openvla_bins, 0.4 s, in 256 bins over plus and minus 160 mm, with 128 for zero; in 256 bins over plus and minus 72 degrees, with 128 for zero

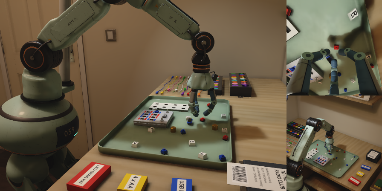R 208 60 899, 3 96 27, 22 26 -94, 26, tips 0 -21 146, 18 11 147, -18 11 146. Base. Camera 352, -4 -96 -27

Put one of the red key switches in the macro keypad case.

131 130 127 128 129 129 47 128 128 128 128 128 128 128 128 128 128 128 128
